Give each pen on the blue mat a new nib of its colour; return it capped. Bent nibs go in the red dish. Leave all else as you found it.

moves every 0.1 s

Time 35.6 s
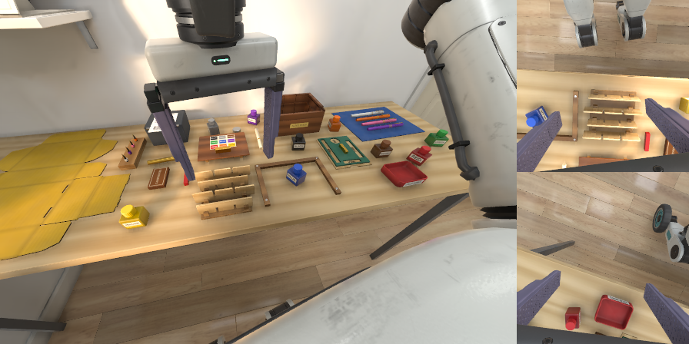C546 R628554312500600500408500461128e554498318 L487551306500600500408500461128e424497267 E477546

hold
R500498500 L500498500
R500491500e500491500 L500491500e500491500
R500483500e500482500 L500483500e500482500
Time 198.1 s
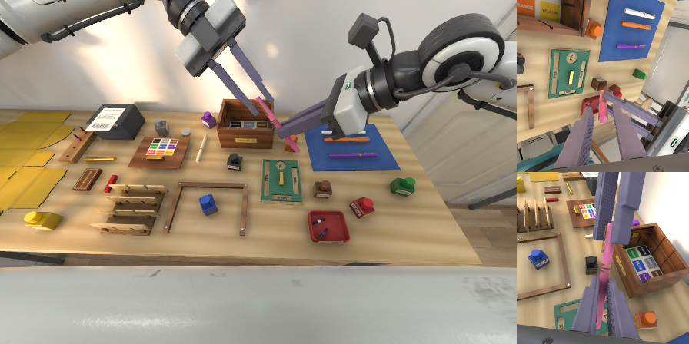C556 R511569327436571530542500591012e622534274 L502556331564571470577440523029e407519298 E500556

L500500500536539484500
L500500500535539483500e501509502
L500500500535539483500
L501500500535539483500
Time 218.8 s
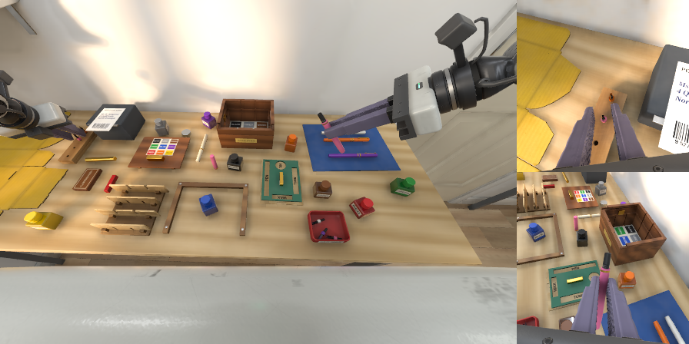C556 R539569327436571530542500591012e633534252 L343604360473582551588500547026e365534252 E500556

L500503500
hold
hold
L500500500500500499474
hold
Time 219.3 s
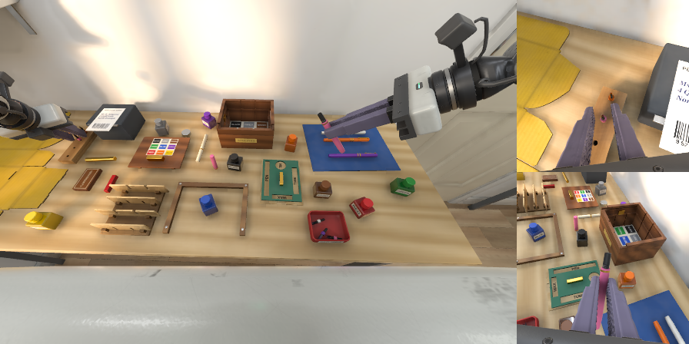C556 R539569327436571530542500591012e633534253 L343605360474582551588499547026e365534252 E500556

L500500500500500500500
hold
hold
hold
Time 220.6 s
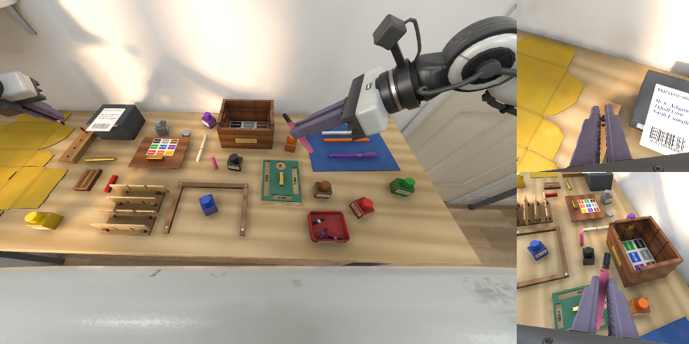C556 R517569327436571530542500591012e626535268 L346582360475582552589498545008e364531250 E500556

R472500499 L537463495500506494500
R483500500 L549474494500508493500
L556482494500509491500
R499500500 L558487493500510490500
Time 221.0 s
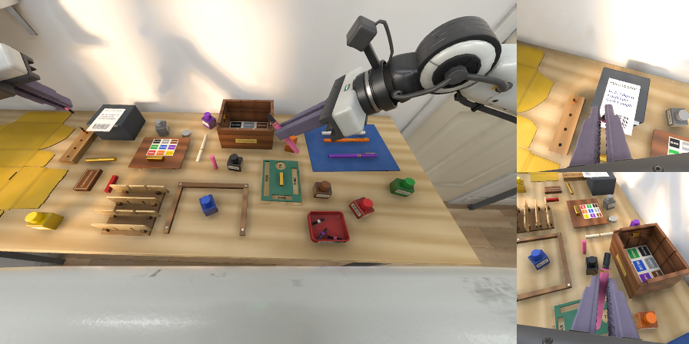C556 R511569327436571530542500591012e621535275 L368572357491584554593488534008e363529248 E500556

L558489492500510491500
L558490492500510491500
L559490493500510490500
L559490493500510490500e502496504
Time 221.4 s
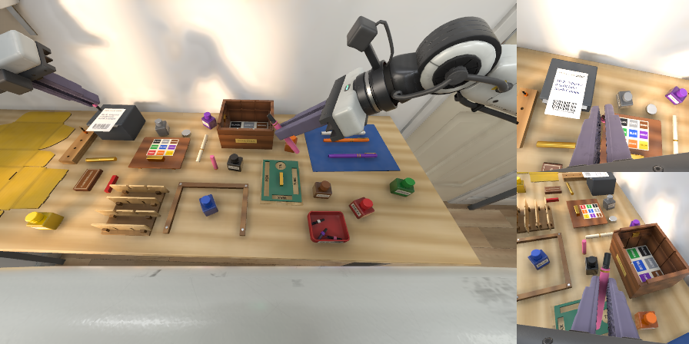C556 R511569327436571530542500591012e621535275 L393567354510583554595475520008e363528248 E500556

Re500497500 L559489492500510490500e502494505
L558488492500510491500
L558489492500510491500
L558489491500510490500
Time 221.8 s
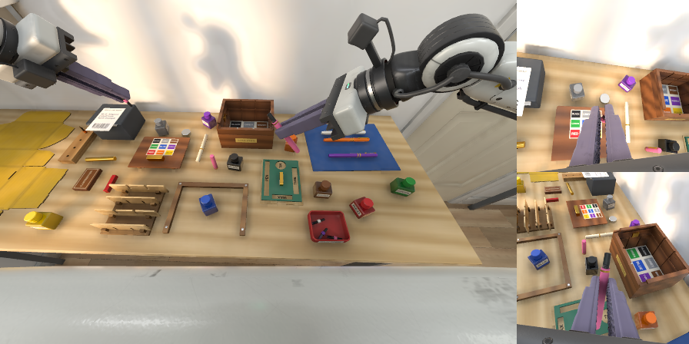C556 R511569327436571530543500591012e621534275 L415562351527581552593464508008e364526251 E500556

L558489491500510490500
L558488491500510491500
L558489491500510491500
L558488491500510490500e507494516
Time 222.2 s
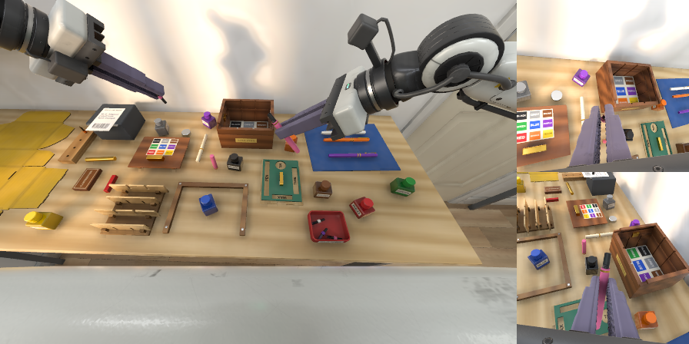C556 R511569327436571530543500591012e621534275 L441557347545576546587452495008e367525257 E500556

L557488491500510490500
L557487491501510491500
L557488491501510491500
L557488491500509491500
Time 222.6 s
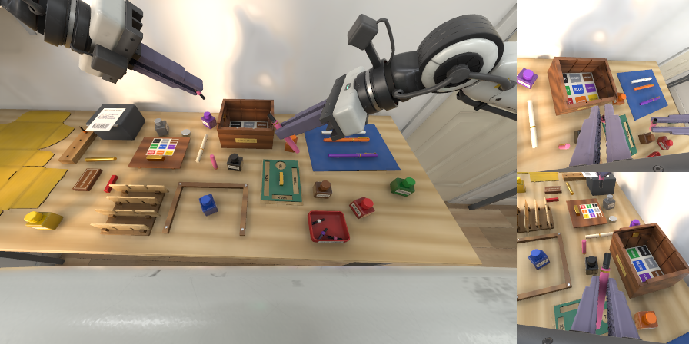C556 R511569327436571530543500591012e621534275 L469551342563568538577439481008e371523266 E500556

L557488490500509490500
L556491489501509491500e518496524
L555495489501509492500
L546503489500506494500
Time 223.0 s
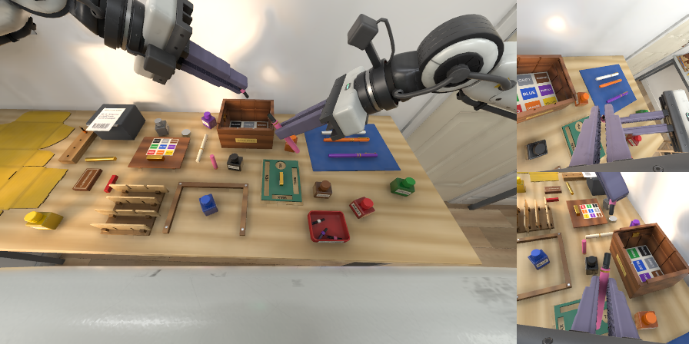C556 R511569327436571530543500591012e621534275 L493548338575559529566431471008e379522277 E500556

L531512490500503497500
L516514493
L507509496
L503505498
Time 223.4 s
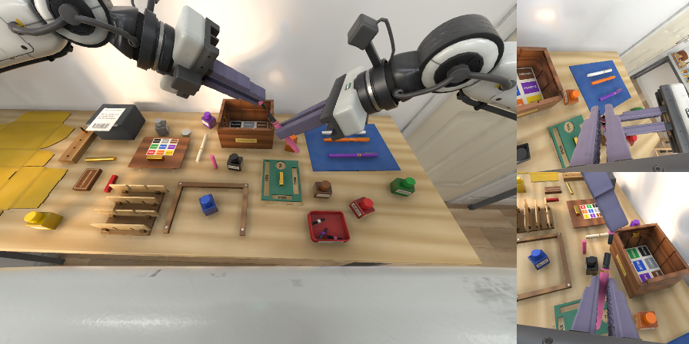C556 R511569327436571530542500591012e621534275 L500553335577558528564430470008e383523281 E500556

L502503500
L501502500
L501501500
hold
hold
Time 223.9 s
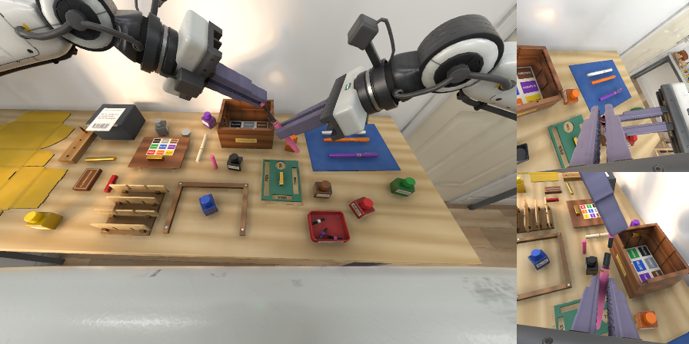C556 R511569327436571530542500591012e621534275 L501553335576558528564430470008e383523282 E500556

L500501500
hold
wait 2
L500501499
L500503498
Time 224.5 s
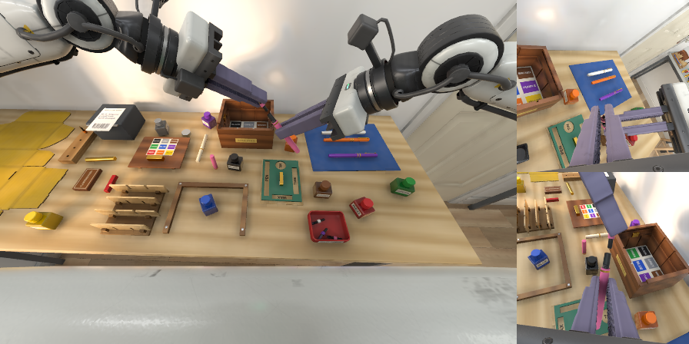C556 R511569327436571530542500591012e621534275 L501554335576558528564430470008e383523282 E500556

L501503498
L502503499
L503503499
L503503499
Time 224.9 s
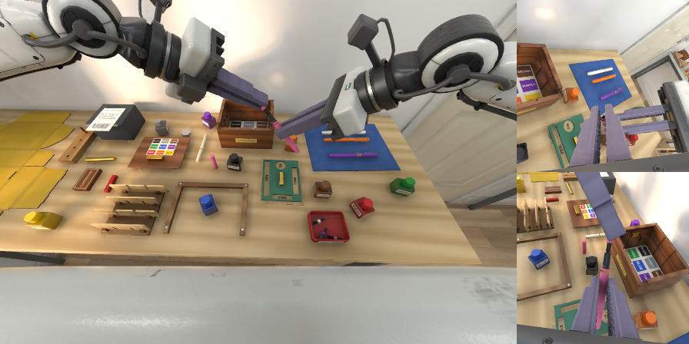C556 R511569327436571530543500591012e621534275 L501555334576558528564430470008e383524282 E500556

L503503498
L503503498
hold
L500501500
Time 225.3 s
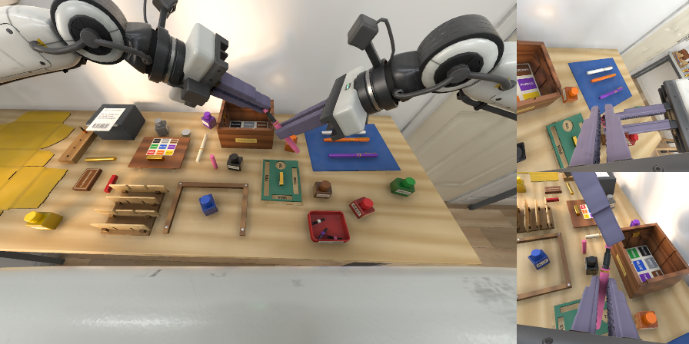C556 R511569327436571530542500591012e621534275 L503556333576558528564430470008e383524283 E500556

hold
L500500500
hold
L502502499
L504505498
L506507497
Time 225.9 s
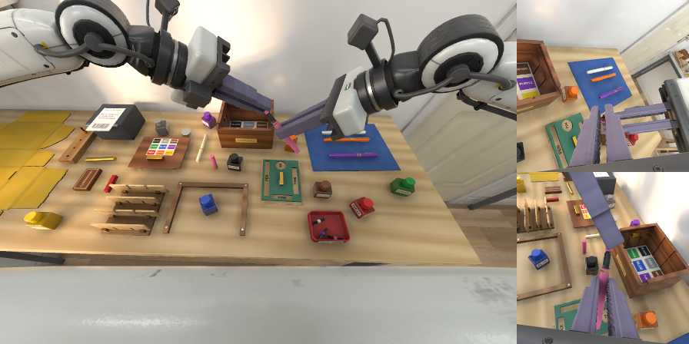C556 R511569327436571530542500591012e621534275 L504557333577558528564430470008e384524283 E500556

L506507497
L507507496
L507508496
L507507495
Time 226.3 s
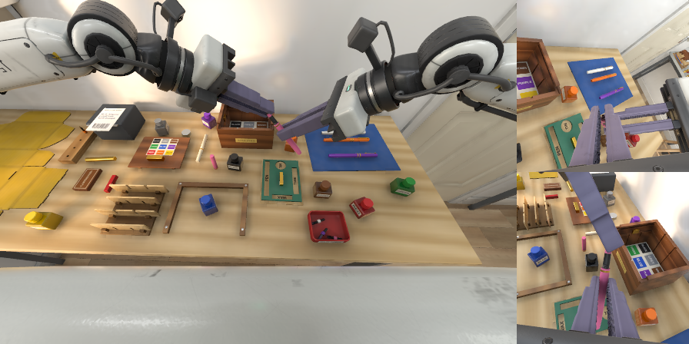C556 R512570327437572530543500590012e622534274 L505559333576558529565430470008e385524284 E500556

L505505496
L502502497
L499498499
L496496500
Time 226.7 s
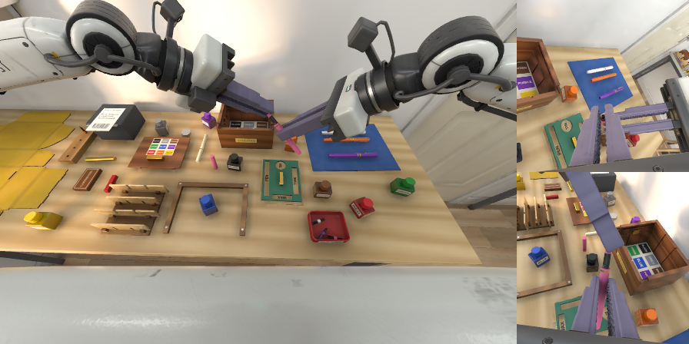C556 R512570327437571530543500590012e622534274 L505559333576558528565430470008e384524283 E500556

L495494501
hold
L498497501
hold
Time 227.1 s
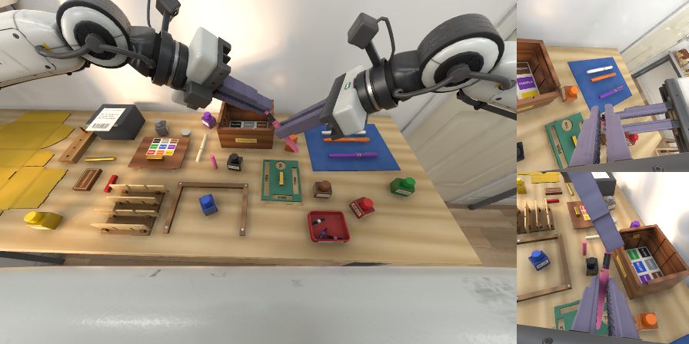C556 R511569327435570530542500591012e621534275 L503557333576558528564430470008e384524283 E500556

hold
L499499501500500499521
hold
L498498501500500500500
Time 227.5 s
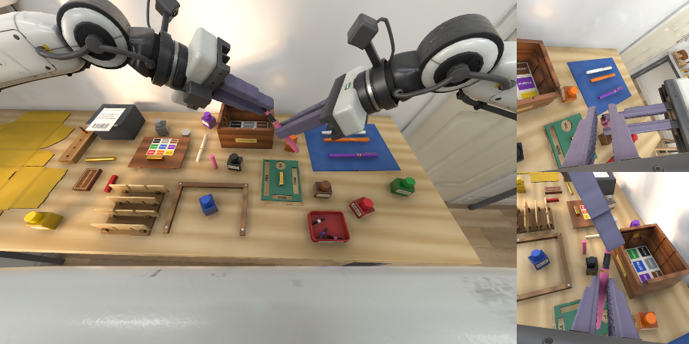C556 R511569327436571530542500591012e621534275 L503557333577558528564429470028e384524283 E500556

hold
L499499500
L494494500
L486488500
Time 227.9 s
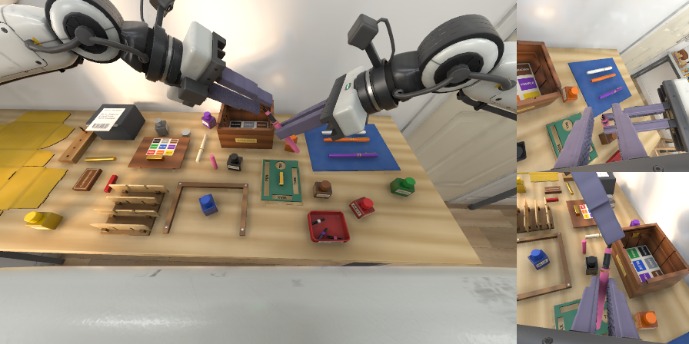C556 R511569327436571530543500591012e621534274 L502556333577558528564429470029e383524282 E500556

L478484501499498501500
L473486501496495503500e489488485
L471502501489487508500e495482490
L471520501483478514500
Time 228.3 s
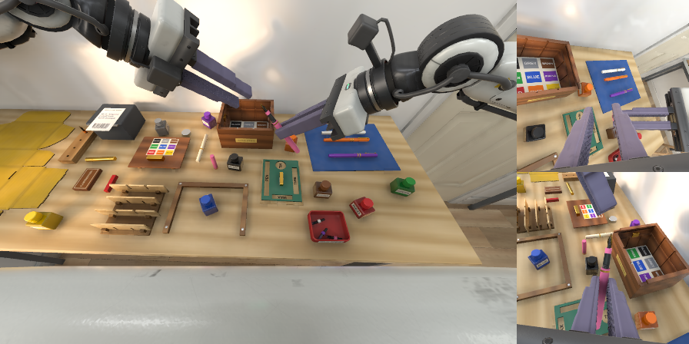C556 R511569327436571530543500591012e622534275 L489553334567567531573433488029e379520277 E500556

L471531501479473517500
L471534501478471517500
L471535500478470518500
L472535498478471518500
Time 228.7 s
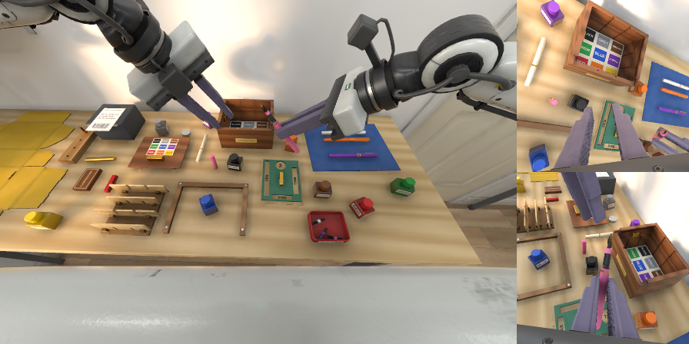C556 R511569327436571530543500591012e621534275 L477568334533591526581458541029e386511281 E500556

L472534497477471518500
L473534496478471517500
L477535496482476515500
L483537496486482512500e521505516
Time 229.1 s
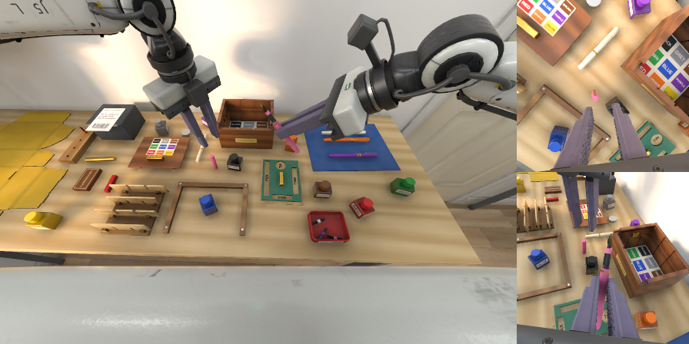C556 R511569327436571530543500591012e621534275 L466583332504600504563494577029e398509290 E500556

L491533497492490506500e512507510
L497525499
L500514500
hold
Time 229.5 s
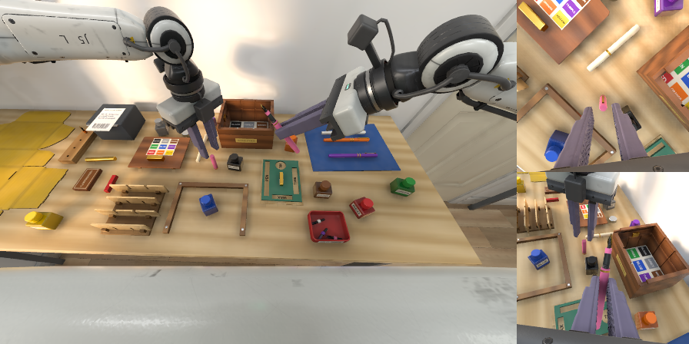C556 R511569327436571530542500591012e622534275 L465593332501600500559500581029e401512293 E500556

hold
L500500500500500500500
L500501500
L500506500
L500512501500500501500
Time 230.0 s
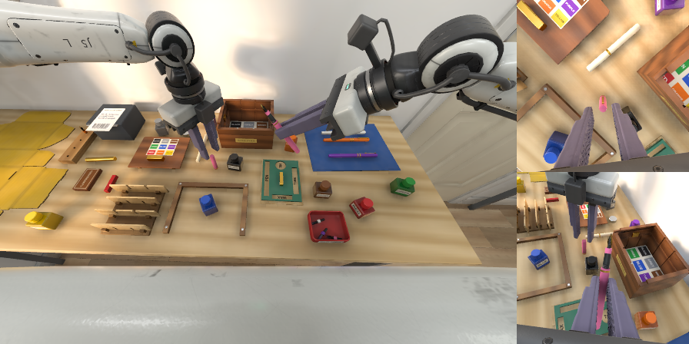C556 R511569327436571530543500591012e621534275 L465594332500600500559500581029e401513293 E500556

L500516501
L500518501
L499517500
L499514500
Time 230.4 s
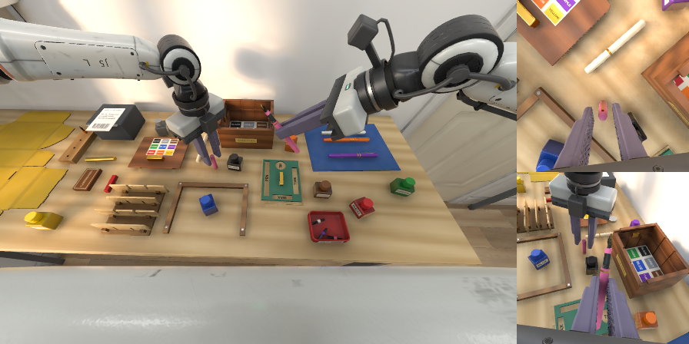C556 R511569327436571530542500591012e622534275 L464602332500600500559500581029e402516295 E500556

L500508500
hold
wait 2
L500499500500500500471
hold
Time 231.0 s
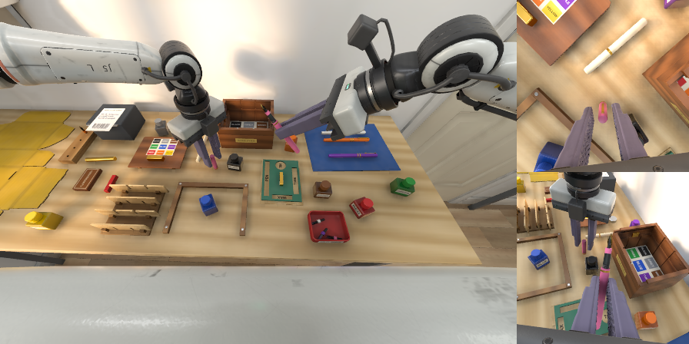C556 R511569327436571530542500591012e621534275 L464603332500600500559500581029e402517295 E500556

hold
hold
hold
hold
L500496500
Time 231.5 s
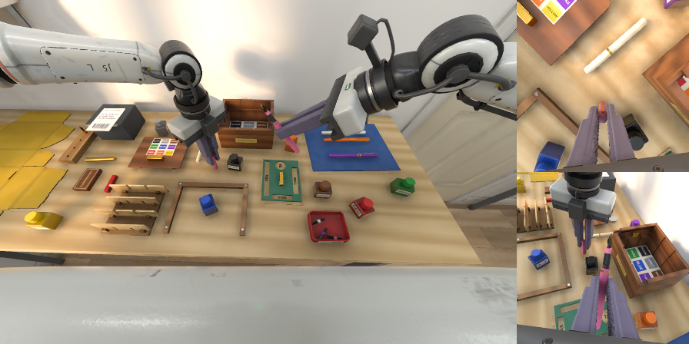C556 R511569327436571530542500591012e621534275 L464603332500600500559500581013e402517295 E500556

L500488500
L500478500
L500469499
L502460500499498499500
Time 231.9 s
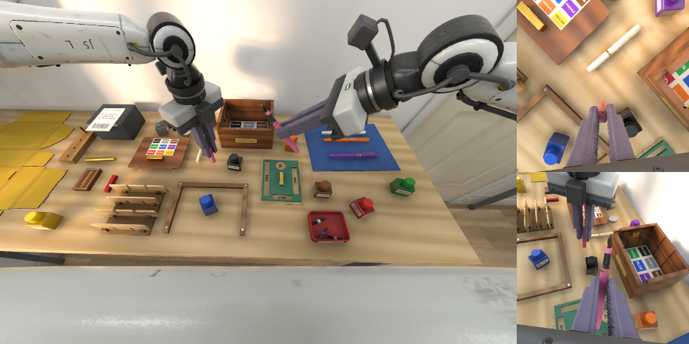C556 R511569327436571530542500591012e621534275 L464594332500600500559500581013e401513294 E500556

L506451501496495497500
L511448502491489493500
L518449502486481488500
L524450504481475485500
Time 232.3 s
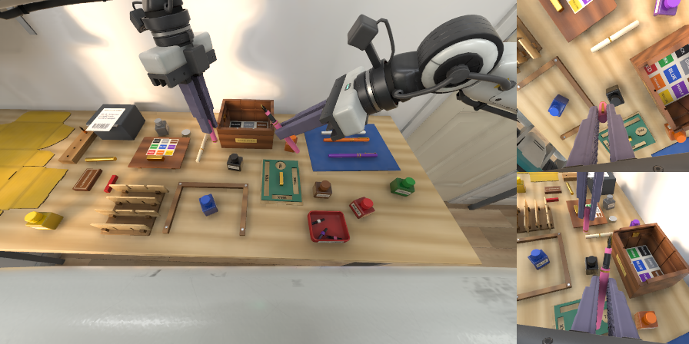C556 R511569327436571530543500591012e621534275 L470569333515598486540507591013e403508293 E500556

L528451506479472482500
L530453507478471481500
L531454508477470481500
L531464507480473483500
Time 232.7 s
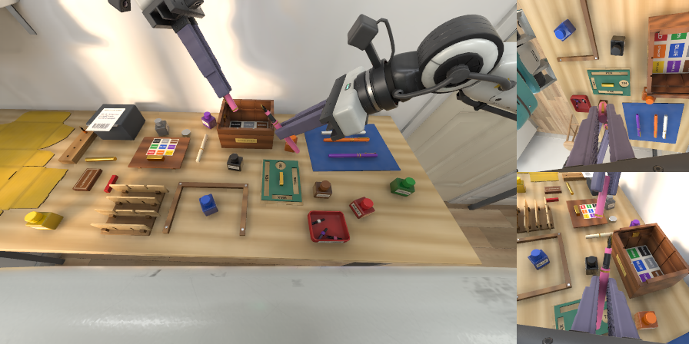C556 R511569327436571530543500591012e621534275 L482551335546584470508529595013e407508295 E500556

L532481503485479486500e496505500
L528497498490486491500e495506500
L521509495
L514512495
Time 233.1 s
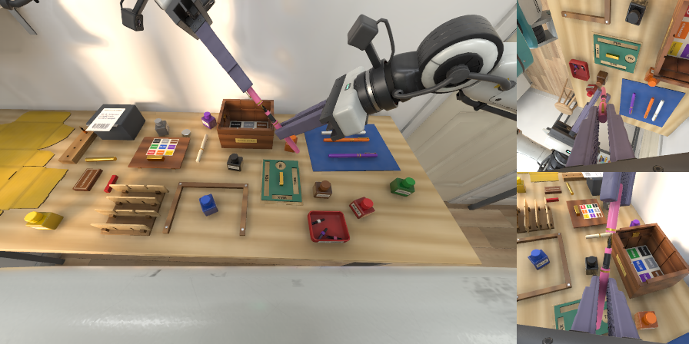C556 R511569327436571530542500591012e621534275 L494547335564571470493544589013e406511296 E500556

L507509497500500500500
L503504498
L502502499
L501502499
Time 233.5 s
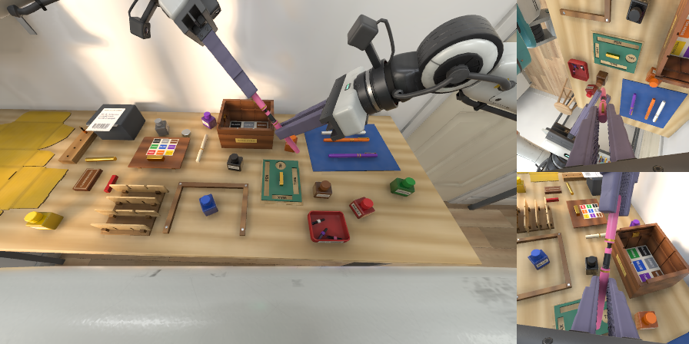C556 R511569327436571530542500591012e621534275 L496550334564571470492544589013e406512296 E500556

L501502499
hold
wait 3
L501501500
L502502500
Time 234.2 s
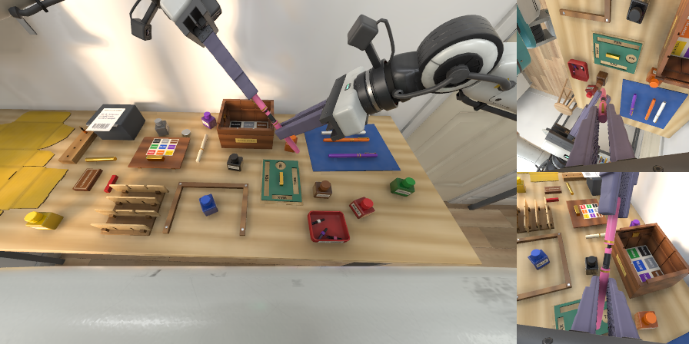C556 R511569327436571530542500591012e621534275 L496550334564571470493544589013e406512296 E500556

L502503500
L502502499
L502502499
L503503499
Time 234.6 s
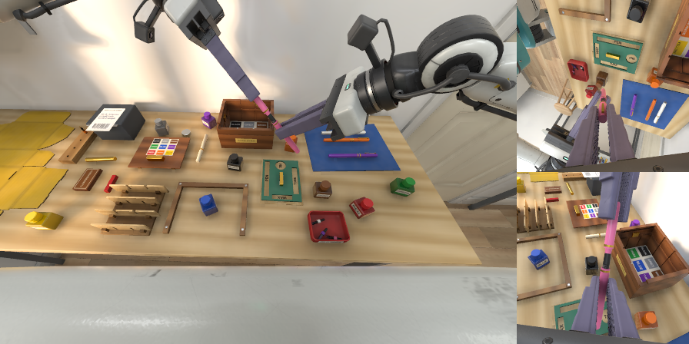C556 R511569327436571530542500591012e621534275 L497551333564571470493544589013e407513296 E500556

L503504499
L503503499
L502502499
hold
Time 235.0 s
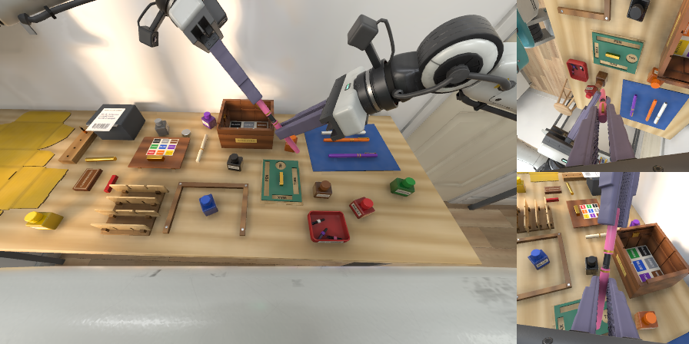C556 R511569327436571530542500591012e621534275 L498553333564571470493544589013e407513297 E500556

hold
hold
L503503498
L506507497
L508509496
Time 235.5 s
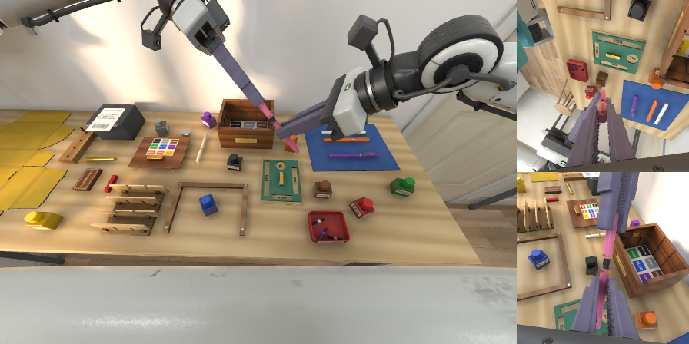C556 R511569327436571530542500591012e621534275 L500554332564571470493544589013e407514297 E500556

L508509497503502499500
L505506498515516493500
L502502499528531487500
L501501499534538484500
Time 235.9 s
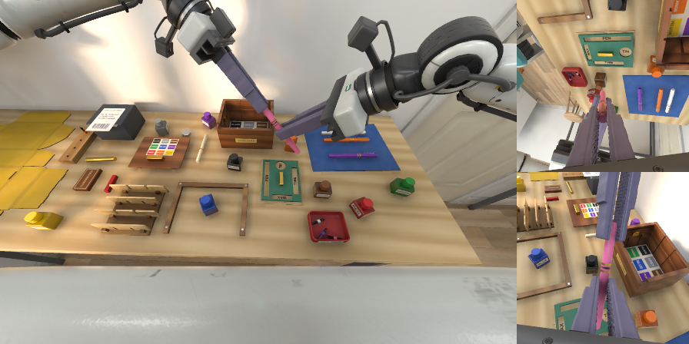C556 R512570327436571530543500591012e622534274 L502556332564571471518524596013e407517298 E500556

L501501499535540483500
L501501499535540483500
L501501500536539483500
L501501499536540483500
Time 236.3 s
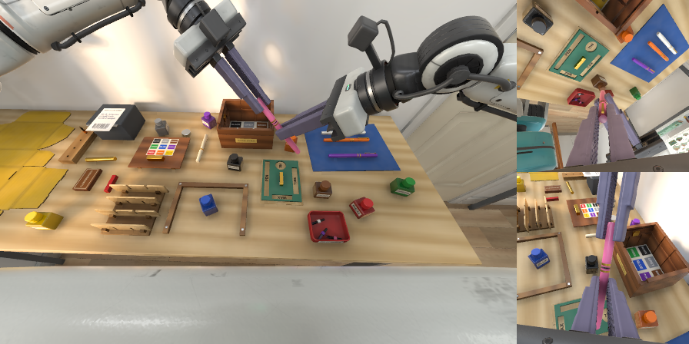C556 R512569327436571530542500591012e622534274 L502556332564571471567467566013e407523299 E500556

L501501499536540484500
L501502499535539484500
L501502499535540483500
L501502499536540483500
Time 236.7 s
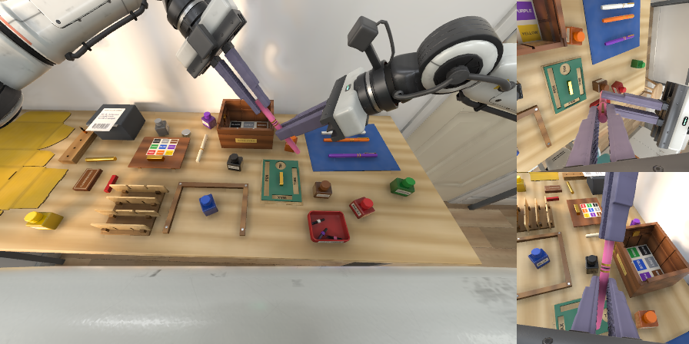C556 R512570327436571530542500591012e622534274 L502557331564571470573432494013e408528300 E500556

L501501500536540484500
L501501499535540484500
L501502499535540484500
L501502499536540483500e502507501
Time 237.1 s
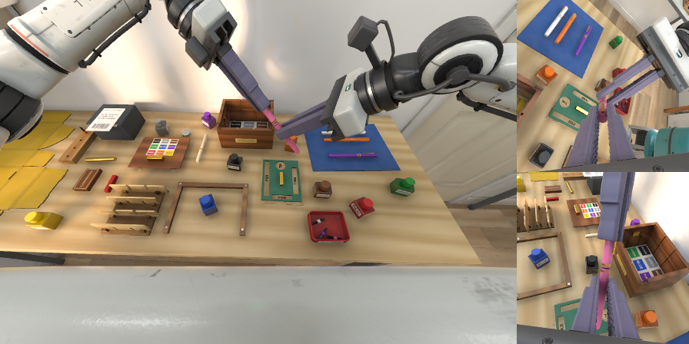C556 R512569327436571530543500591012e622534274 L502557331564571470531441425013e409533300 E500556

L501501499536540483500
L501501499535539484500
L501501500535539484500
L501502500536540484500
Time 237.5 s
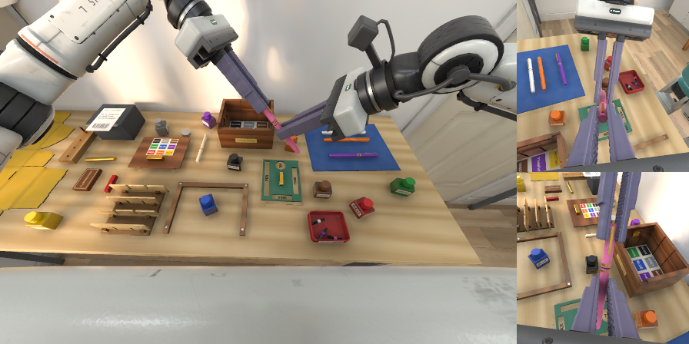C556 R512569327436571530542500591012e622534274 L502556331564571470469488406013e411536301 E500556

L501502500536540484500
L501502499536540484500
L501502499536540484500
L501501499536540483500
